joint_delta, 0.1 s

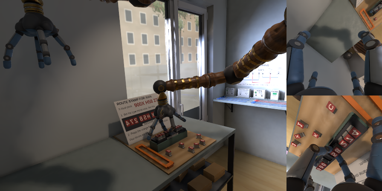R joints 47 64 -98 100 60 -95 64, 649 -231 90, -3 -14 -99, 99 -16 0, 24, tips 0 -22 179, 140 0 162, 0 21 179, -143 0 161. L joints -31 108 84 80 -106 -98 40, 763 340 534, 0 0 -100, 0 -100 0, 195, tips 0 110 179, 110 0 179, 0 -110 179, -110 0 179. Torso joints 452. Base. Camera 43 412 483, 78 -60 -18, -62 -78 -8

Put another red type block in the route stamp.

R500500500501500500500496t500502499i500500500m500498499r500500499 B500500500
